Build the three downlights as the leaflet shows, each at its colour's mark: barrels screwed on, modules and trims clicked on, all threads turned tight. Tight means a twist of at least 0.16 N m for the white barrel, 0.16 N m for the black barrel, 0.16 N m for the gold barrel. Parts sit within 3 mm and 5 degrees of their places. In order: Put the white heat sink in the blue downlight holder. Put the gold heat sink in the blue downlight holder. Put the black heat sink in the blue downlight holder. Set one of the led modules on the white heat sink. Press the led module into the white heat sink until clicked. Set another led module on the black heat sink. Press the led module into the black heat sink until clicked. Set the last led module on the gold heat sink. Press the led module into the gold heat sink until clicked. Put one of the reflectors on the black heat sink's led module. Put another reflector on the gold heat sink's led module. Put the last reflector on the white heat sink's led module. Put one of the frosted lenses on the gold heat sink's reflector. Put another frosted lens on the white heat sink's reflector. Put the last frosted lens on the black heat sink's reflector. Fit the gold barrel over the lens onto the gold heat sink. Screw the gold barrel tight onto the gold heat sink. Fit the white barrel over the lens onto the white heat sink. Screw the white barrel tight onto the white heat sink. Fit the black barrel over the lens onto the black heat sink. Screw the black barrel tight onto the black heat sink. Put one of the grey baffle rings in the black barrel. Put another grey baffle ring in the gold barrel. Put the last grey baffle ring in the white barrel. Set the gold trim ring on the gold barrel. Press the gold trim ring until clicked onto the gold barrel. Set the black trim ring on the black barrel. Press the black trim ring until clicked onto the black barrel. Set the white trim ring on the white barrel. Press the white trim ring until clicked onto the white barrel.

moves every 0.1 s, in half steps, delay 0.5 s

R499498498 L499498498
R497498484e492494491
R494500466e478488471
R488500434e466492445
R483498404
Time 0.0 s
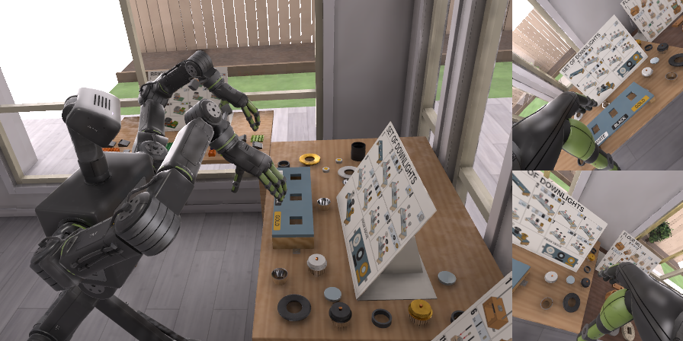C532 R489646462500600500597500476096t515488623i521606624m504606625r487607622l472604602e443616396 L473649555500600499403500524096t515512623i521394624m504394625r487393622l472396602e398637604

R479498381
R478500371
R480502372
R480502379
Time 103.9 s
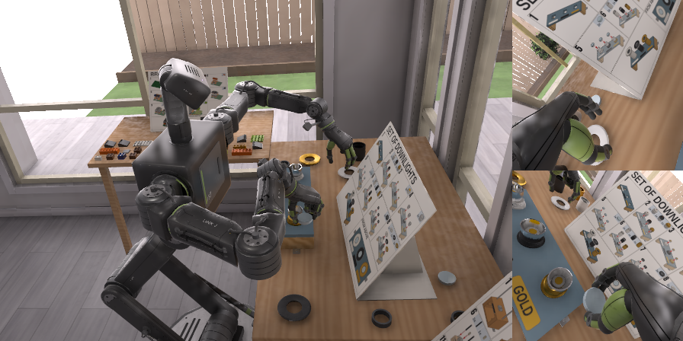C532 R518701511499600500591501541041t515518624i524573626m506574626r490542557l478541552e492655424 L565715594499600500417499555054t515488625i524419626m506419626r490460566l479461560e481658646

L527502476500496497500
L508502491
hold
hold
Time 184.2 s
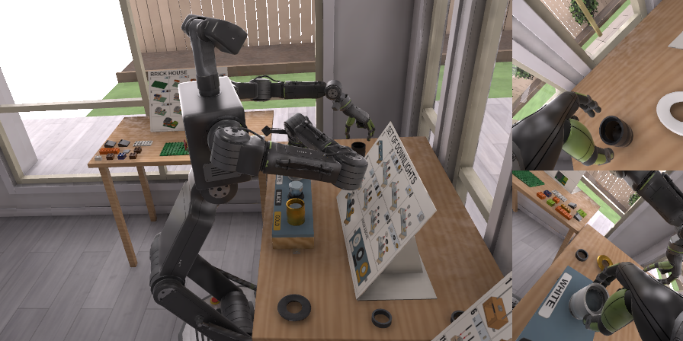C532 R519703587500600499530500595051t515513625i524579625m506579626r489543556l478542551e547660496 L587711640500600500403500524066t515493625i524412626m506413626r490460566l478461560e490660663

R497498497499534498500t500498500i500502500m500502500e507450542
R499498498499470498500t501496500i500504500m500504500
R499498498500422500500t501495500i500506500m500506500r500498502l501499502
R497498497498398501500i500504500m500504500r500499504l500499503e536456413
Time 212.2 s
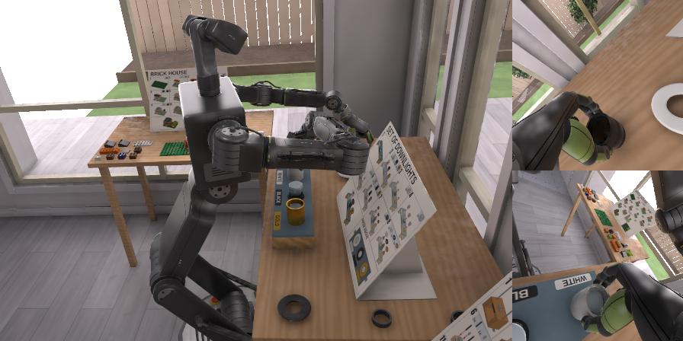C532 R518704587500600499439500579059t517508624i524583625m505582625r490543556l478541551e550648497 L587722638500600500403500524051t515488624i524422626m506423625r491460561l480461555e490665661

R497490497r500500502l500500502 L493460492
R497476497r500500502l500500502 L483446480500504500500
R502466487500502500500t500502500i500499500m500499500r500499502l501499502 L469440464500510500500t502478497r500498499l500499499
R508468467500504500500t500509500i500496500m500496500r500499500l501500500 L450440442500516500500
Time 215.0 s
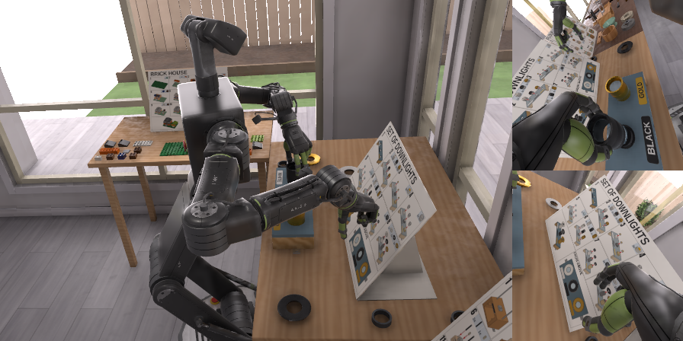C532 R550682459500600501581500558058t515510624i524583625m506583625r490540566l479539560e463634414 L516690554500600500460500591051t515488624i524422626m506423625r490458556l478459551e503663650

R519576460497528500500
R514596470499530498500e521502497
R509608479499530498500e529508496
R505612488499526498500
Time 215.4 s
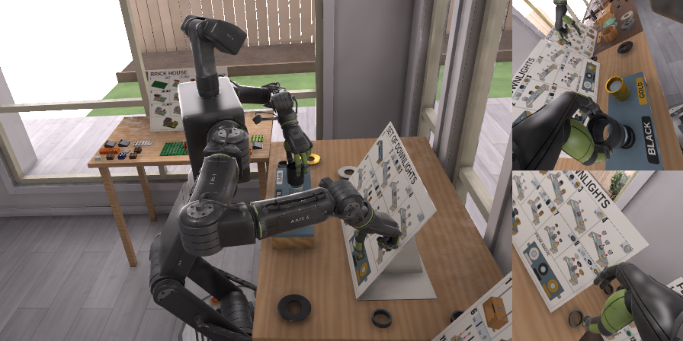C532 R558685441500600501594500535058t515510624i524583625m506583625r490540566l479539560e463633414 L516690554500600500460500591051t515488624i524422626m506423625r490458556l478459551e503663650

R500598494499520498500
R498572501499512498500
R498542504499506498500
R497516503
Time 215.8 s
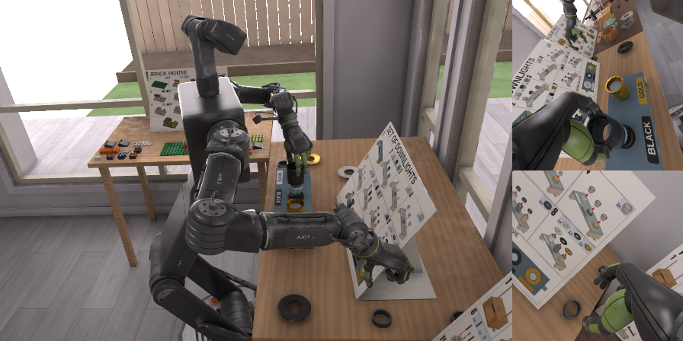C532 R561705433500600500599500514058t515510624i524583625m506583625r490540566l479539560e468633413 L516690554500600500460500591051t515488624i524422626m506423625r490458556l478459551e503663650

R497502503
hold
hold
hold
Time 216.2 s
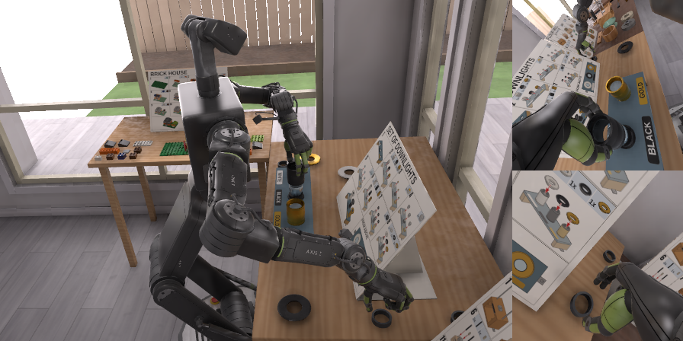C532 R562721433500600500600500503058t515510624i524583625m506583625r490540566l479539560e475634413 L516690554500600500460500591051t515488624i524422626m506423625r490458556l478459551e503663650

hold
R498496504 L498500504
hold
hold
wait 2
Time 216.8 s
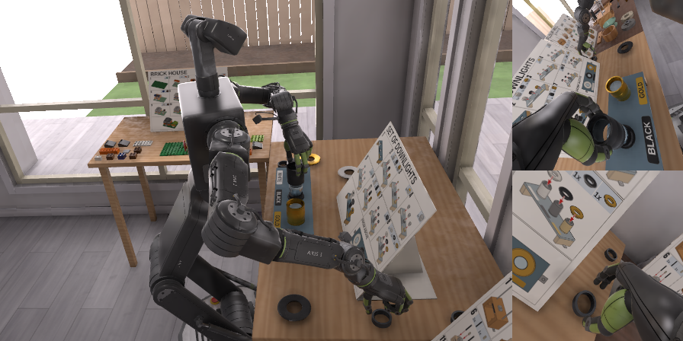C532 R562722433500600500600500503058t515510624i524583625m506583625r490540566l479539560e475634413 L516690554500600500460500591051t515488624i524422626m506423625r490458556l478459551e503663650

L496500498498500501500
L496502498
L496502498497500503500
L496502498
L497506500
L497508500
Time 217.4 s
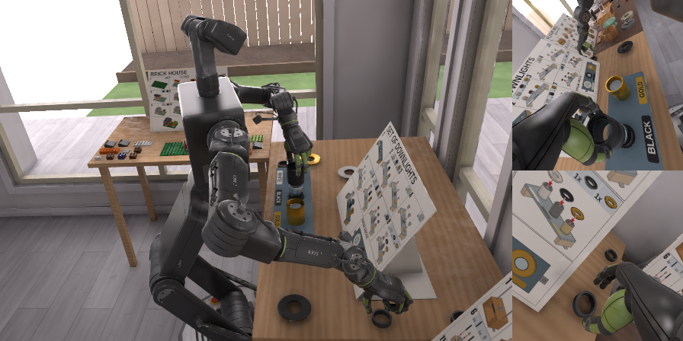C532 R562722433500600500600500503058t515510624i524583625m506583625r490540566l479539560e475634413 L516691555500600500460500591051t515488624i524422626m506423625r490458556l478459551e503664650

L497508503
L497508503
L498508501
L498508501
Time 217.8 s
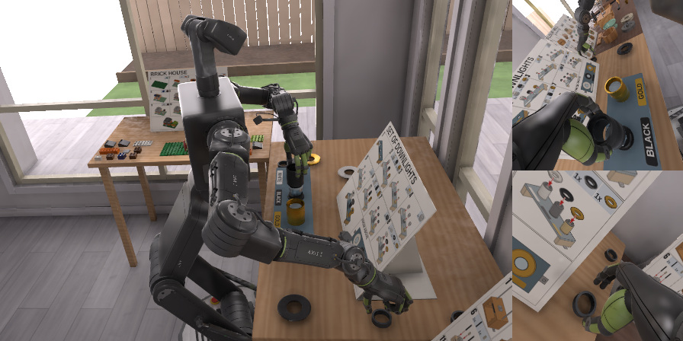C532 R562722433500600500600500503058t515510624i524583625m506583625r490540566l479539560e475634413 L516692554498600498459501591051t515488624i524422626m506423625r490458556l478459551e502665650

L498508501
L497508503
L497508503
L497508503
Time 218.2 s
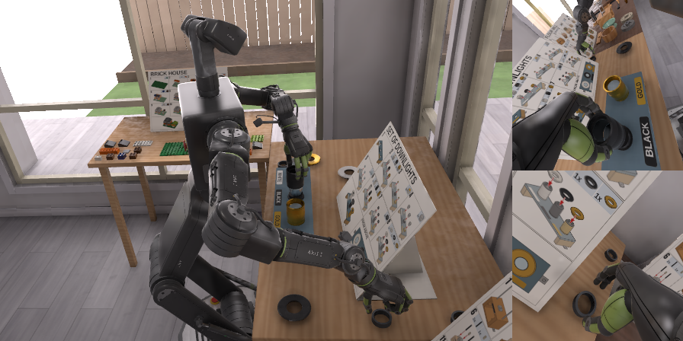C532 R562722433500600500600500503058t515510624i524583625m506583625r490540566l479539560e475635413 L515694554498600498460501591051t515488624i524422626m506423625r490458556l478459551e501666651

L498508501
L498508501
L498508501
L498508501
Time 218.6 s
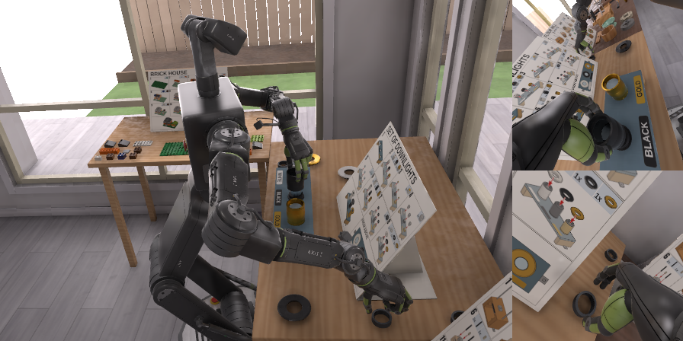C532 R562722433500600500600500503058t515510624i524583625m506583625r490540566l479539560e475634413 L516696554498600498459501591051t515488624i524422626m506423625r490458556l478459551e500667651

L497508503
L497508503
L498508501
L498508501
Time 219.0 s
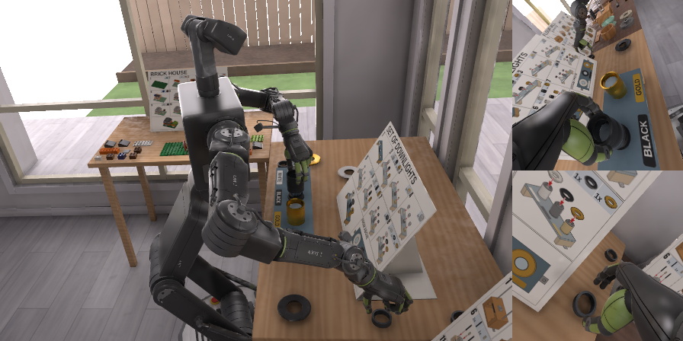C532 R562722433500600500600500503058t515510624i524583625m506583625r490540566l479539560e475634413 L516698554498600498460501591051t515488624i524422626m506423625r490458556l478459551e499669651

L497510503
L497510503
L498508501
L498506501
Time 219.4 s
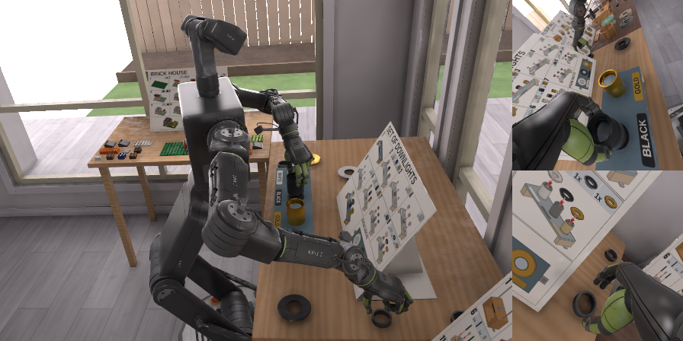C532 R562722433500600500600500503058t515510624i524583625m506583625r490540566l479539560e475634413 L516700554499600498460501591051t515488624i524422626m506423625r490458556l478459551e498670651

hold
L498498501
hold
hold
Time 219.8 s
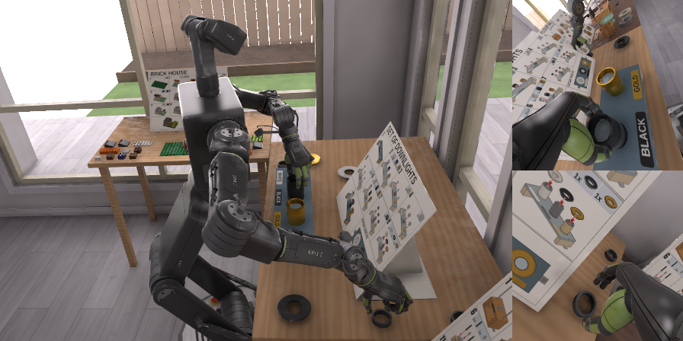C532 R562722433500600500600500503058t515510624i524583625m506583625r490540566l479539560e475634413 L516703554498600498460501591051t515488624i524422626m506423625r490458556l478459551e497671651

hold
hold
hold
L497498503502536499500
